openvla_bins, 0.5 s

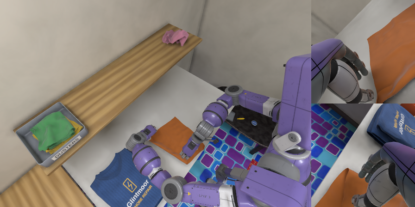R 198 292 975, 4 43 90, -67 68 -29, 34, tips 15 22 124, 21 71 125, 4 71 125, -12 71 122. L -29 202 1039, 0 36 93, -64 72 -28, 28, tips 15 -25 125, 21 -68 125, 4 -68 125, -12 -69 122. Base. Camera 1826, 0 -56 -83

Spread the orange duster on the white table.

126 113 131 124 139 148 59 128 131 128 128 126 128 128 126 128 128 126 128 129 127 125 126 119 109 76 128 128 128 128 128 128 128 128 128 128 128 128 128 128 128
